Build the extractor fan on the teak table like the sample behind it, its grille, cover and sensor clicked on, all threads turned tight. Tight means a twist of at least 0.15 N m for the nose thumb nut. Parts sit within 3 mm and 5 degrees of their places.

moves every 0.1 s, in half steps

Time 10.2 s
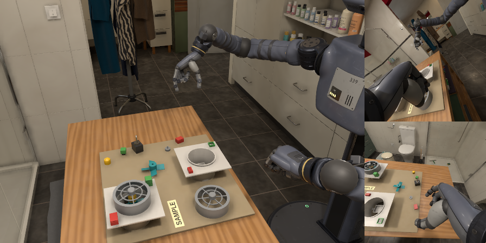C531 R504631533513589456401514499048t515504624i515590625m506544574r490540566l479539560e569618612 L566643424479589540540546420000t521456580i518454624m506456574r490460566l478461560e656639379

R477546478522472509500
R477546478520472510500
R478546480520472510500
R478546480519472512500
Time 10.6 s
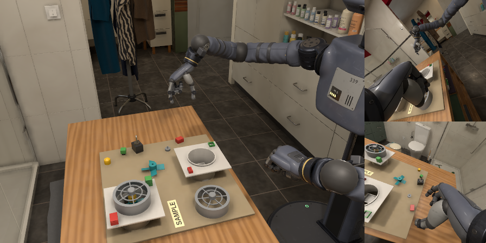C531 R498641529515596475403509479048t515504624i515590625m506544574r490540566l479539560e564621605 L566643424479589540540546420000t521456580i518454624m506456574r490460566l478461560e656639379

R479546478518472515500
R480546480518472515500
R480546480518472515500
R479546482516474515500
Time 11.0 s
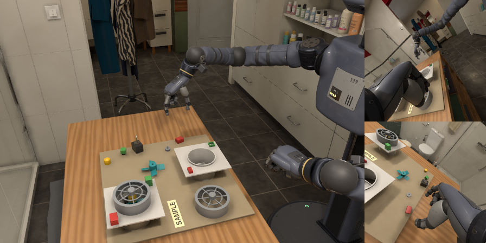C531 R493652525508599491409504459048t515504624i515590625m506544574r490540566l479539560e561624600 L566643424479589540540546420000t521456580i518454624m506456574r490460566l478461560e656639379

R483540483514476514500
R486530486510482511500
R493518492505490509500
R497506499501496504500
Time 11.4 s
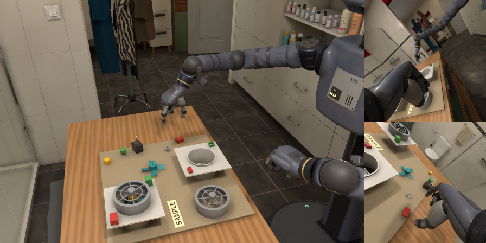C531 R490659523500600500415500447048t515504624i515590625m506544574r490540566l479539560e560626597 L566643424479589540540546420000t521456580i518454624m506456574r490460566l478461560e656639379

R500500500
hold
hold
B505500500
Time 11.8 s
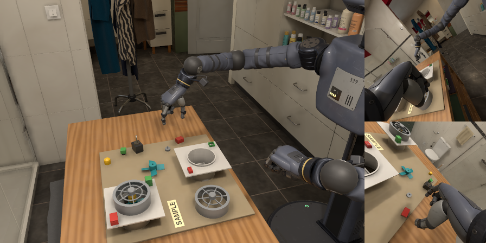C531 R490659523500600500416500446048t515504624i515590625m506544574r490540566l479539560e560627597 L566643424479589540540546420000t521456580i518454624m506456574r490460566l478461560e656639379

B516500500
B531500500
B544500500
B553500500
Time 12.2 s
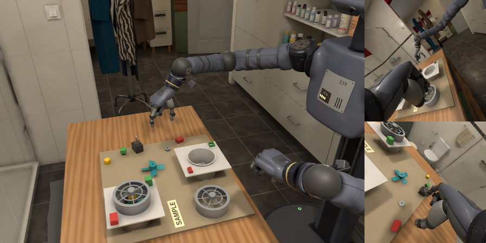C531 R476659517500600500416500446048t515504624i515590625m506544574r490540566l479539560e549627592 L552643418479589540540546420000t521456580i518454624m506456574r490460566l478461560e644639374

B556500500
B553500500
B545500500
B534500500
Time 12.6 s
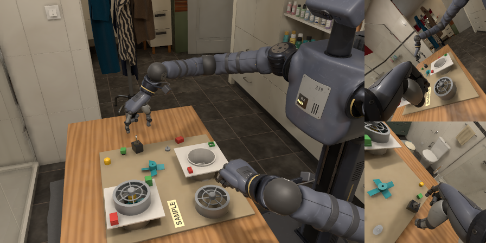C531 R455659508500600500416500446048t515504624i515590625m506544574r490540566l479539560e527627583 L531643410479589541540546420000t521456580i518454624m506456574r490460566l478461560e623639366

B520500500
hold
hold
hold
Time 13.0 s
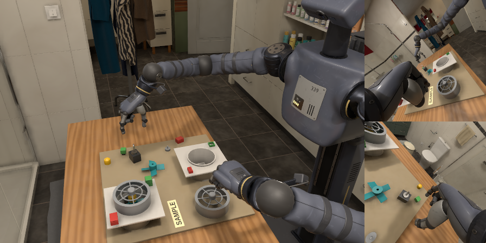C531 R453658507500600500416500446048t515504624i515590625m506544574r490540566l479539560e523627581 L529643409479589540540546420000t521456580i518454624m506456574r490460566l478461560e618639364

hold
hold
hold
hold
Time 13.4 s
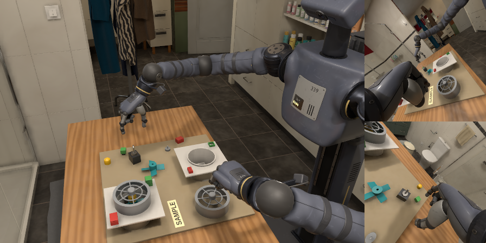C531 R452659507500600500416500446048t515504624i515590625m506544574r490540566l479539560e523627581 L528643409479589541540546420000t521456580i518454624m506456574r490460566l478461560e618639364

hold
hold
hold
R500500483t500505500i500496500
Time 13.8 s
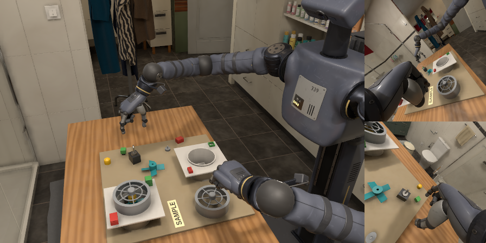C531 R452659507500600500416500446047t515504624i515590625m506544574r490540566l479539560e523627581 L528643409479589540540546420000t521456580i518454624m506456574r490460566l478461560e618639364

R502500463t500513500i500488500m500500498r500500498l500500498
R502500442t500507500i500494500m500500499r500500499l500500499
R501502432t500498500i500501500m500500501r500500501l501500500
R500508442i500506500m500500501r500500501
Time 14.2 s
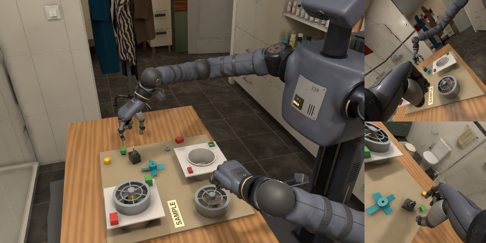C531 R452659494500600500416500446039t515510624i515584625m506543574r490540566l479539559e519628573 L528643409479589540540546420000t521456580i518454624m506456574r490460566l478461560e618639364

R502514463i500504500l500500501
R502510482
hold
hold
hold
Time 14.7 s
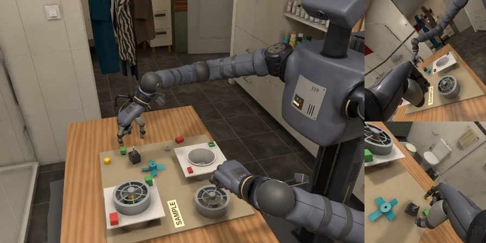C531 R452661491500600500416500446043t515507624i515586625m506544574r490540566l478539560e518629569 L528643409479589540540546420000t521456580i518454624m506456574r490460566l478461560e618639364

R501514502t500506500i500495500
R501528502
R501540502t500506500i500495500
R500546500t500504500i500495500
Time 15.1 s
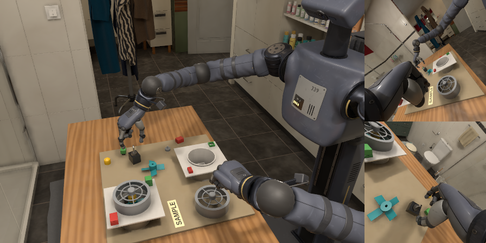C531 R453666491500600500416500446036t515512624i515582625m506544574r490540566l478539560e519631569 L528643409479589540540546420000t521456580i518454624m506456574r490460566l478461560e618639364

R500546500t500503500i500495500
R500542500t500503500i500495500
R500532500t500503500i500495500
R500520500t500504500i500495500
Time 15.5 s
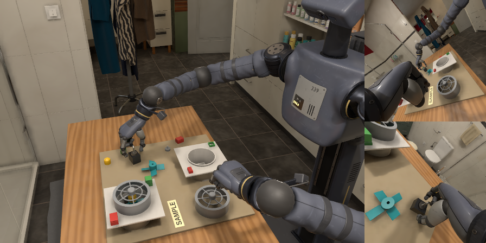C531 R452675491500600500416500446029t515516624i515576625m506544574r490540566l478539560e520635569 L528643409479589540540546420000t521456580i518454624m506456574r490460566l478461560e618639364

R500508500t500504500i500495500
Rt500504500i500495500
Rt500504500i500495500
Rt500504500i500495500
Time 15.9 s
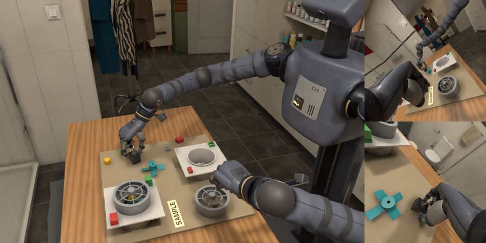C531 R452677491500600500416500446022t515520624i515570625m506544574r490540566l478539560e520636569 L528643409479589540540546420000t521456580i518454624m506456574r490460566l478461560e618639364

Rt500504500i500495500
Rt500504500i500495500
Rt500504500i500501500
Rt500506499i501493498
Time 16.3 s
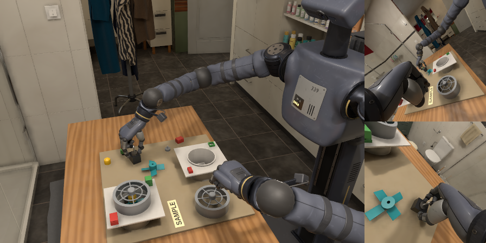C531 R452677491500600500416500446018t515523624i515567626m506544574r490540566l478539560e520636569 L528643409479589540540546420000t521456580i518454624m506456574r490460566l478461560e618639364

Rt501516496i502483495m500500497r500500497l501501498
Rt502525492i504473490
Rt502527491i504472489m500500497r500500497l501501497
Rt503528491i505472489m500500497r500500497
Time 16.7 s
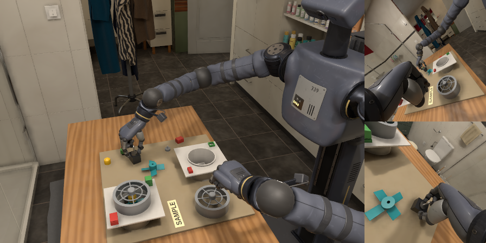C531 R452677491500600500416500446015t515525624i515566625m506544572r490540564l479540558e520636569 L528643409479589540540546420000t521456580i518454624m506456574r490460566l478461560e618639364

Rm500500497r500500497l500500498
R500496500m500500497r500500497l500500498
R502480499m500500497r500500497l500500498
R506460498500502500500e492478503
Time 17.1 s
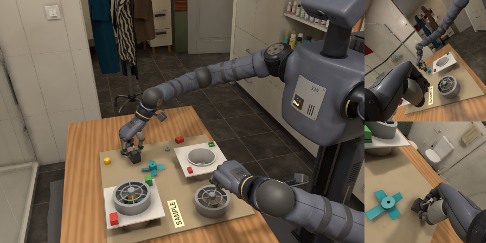C531 R453675491500600500416500446015t515525624i515565625m507544568r490540560l479540555e520635569 L528643409479589540540546420000t521456580i518454624m506456574r490460566l478461560e618639364

R521436494500508500500t502528490m500500497r500501497l500501498
R543424491500510500500
R565430485500510500500m500500497l500501498
R580444480500512500500
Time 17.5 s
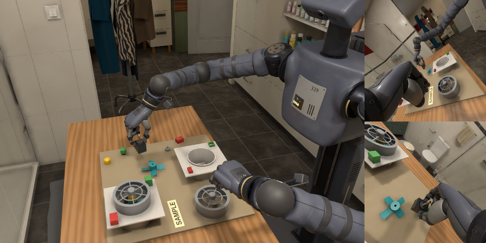C531 R459662489500600500413500451015t515525624i515566625m507544565r490541558l478541553e519630571 L528643409479589540540546420000t521456580i518454624m506456574r490460566l478461560e618639364

R590460478502512499500m500501498r499501499l500501498
R596470476502512499500
R597480475499512498500
R597488475499510498500r500502499
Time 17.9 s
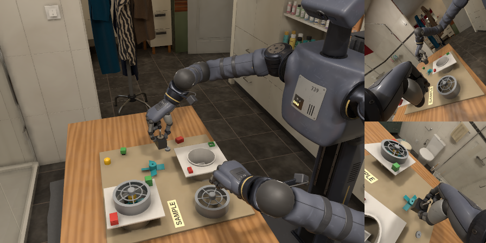C531 R481654483500600500408500460015t515525624i515566625m507545563r490542556l478542551e518630569 L528643409479589541540546420000t521456580i518454624m506456574r490460566l478461560e618639364

R599494475501510497500e491504469
R599498473502512499500e489506459
R597504474500512500500e491514452
R593508475499510498500e491506450
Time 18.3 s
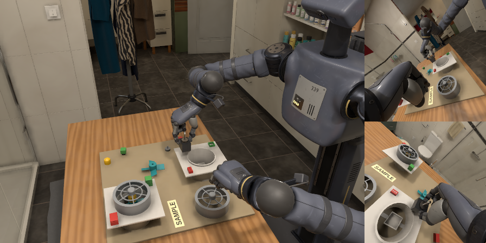C531 R500653478499600500405499467015t515525624i515566625m507545563r490543556l478542551e516632561 L528643409479589540540546420000t521456580i518454624m506456574r490460566l478461560e618639364

R574512482501508497500e488490462
R549512489502506499500e490482472
R525510493e493484486
R508504497e495484498
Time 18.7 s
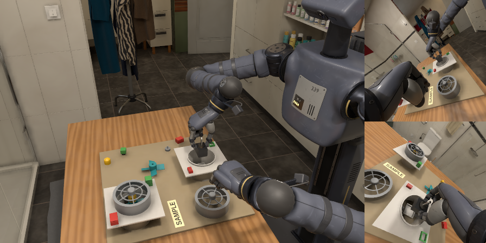C531 R515656474500600500404500473015t515525624i515566625m507545563r490543556l478542551e514629555 L528643409479589540540546420000t521456580i518454624m506456574r490460566l478461560e618639364

R500500500e497490503
hold
hold
hold
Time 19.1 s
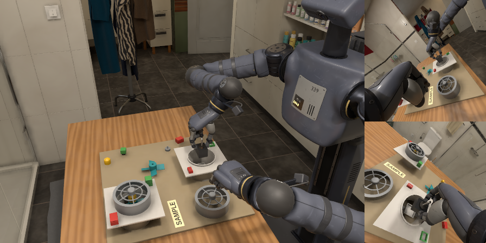C531 R515657474500600500404500473015t515525624i515566625m507545563r490543556l478542551e514628555 L528643409479589540540546420000t521456580i518454624m506456574r490460566l478461560e618639364

R501508502496500499500
R499520503493500498500
R501532502
R500540500
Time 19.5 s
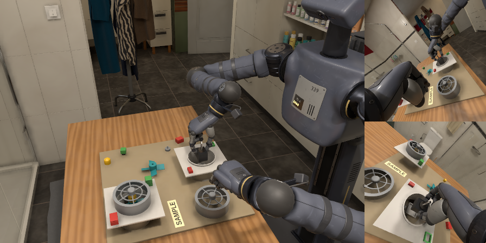C531 R515662474501600497404500473015t515525624i515566625m507545563r490543556l478542551e515631558 L528643409479589540540546420000t521456580i518454624m506456574r490460566l478461560e618639364

R500542500
R500538500
R501530502
R501520502
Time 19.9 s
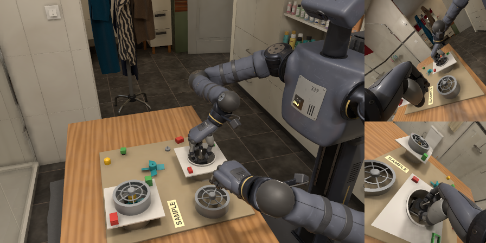C531 R515670474501600497404500473015t515525624i515566625m507545563r490543556l478542551e517635560 L528643409479589540540546420000t521456580i518454624m506456574r490460566l478461560e618639364

R500514500
R502514499
R502514499
R500514500
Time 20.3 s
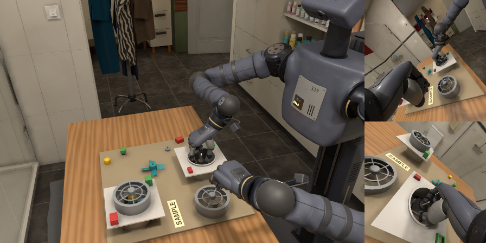C531 R515674474501600497404500473015t515525624i515566625m507545563r490543556l478542551e518637560 L528643409479589540540546420000t521456580i518454624m506456574r490460566l478461560e618639364

R500508500e499498504
R500504500
hold
hold
Rt502521494i503479493
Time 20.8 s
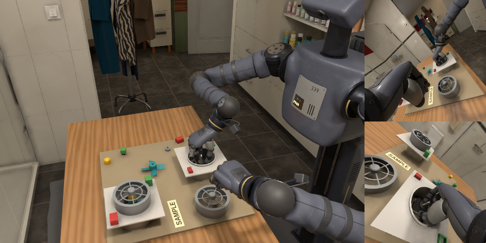C531 R515675474501600497404500473015t515525624i515566625m507545563r490543556l478542551e518637560 L528643409479589540540546420000t521456580i518454624m506456574r490460566l478461560e618639364

Rt501507498i501493498
R501498502t500499500i500501500
R501496502t500498500i500502500
R500486500t500498500i500503500
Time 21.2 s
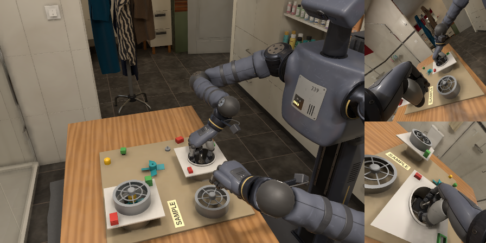C531 R515674474501600497404500473018t515523624i515567625m507545563r490543556l478542551e518637560 L528643409479589540540546420000t521456580i518454624m506456574r490460566l478461560e618639364

R500476500
R500460500t500499500
R500444500t500501500m500499505r500499502l500499501
R500434500m500498507r500498506l501498505
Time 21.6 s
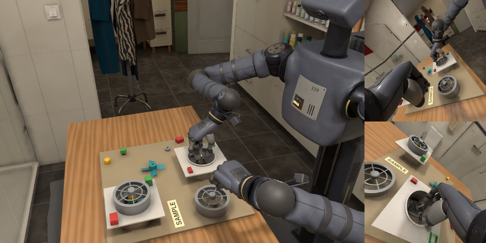C531 R514666474501600497404500473020t515522624i515570625m507544564r490543556l478542551e516633559 L528643409479589540540546420000t521456580i518454624m506456574r490460566l478461560e618639364

R502432499i500501500m500499509r500498504l500498504e484462486
R500442500r500498507l501498506e484452491
R500456500m500501504e487452498
R500476500r500499505l501500504e493472498
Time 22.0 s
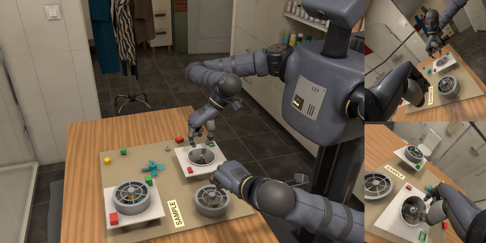C531 R515654474501600497404500473019t515523624i515571625m507543572r490540562l478539556e513624557 L528643409479589540540546420000t521456580i518454624m506456574r490460566l478461560e618639364

Rm500500502r500500502l500500502e497490499
hold
hold
hold
Rt500497501i500505501m499500504
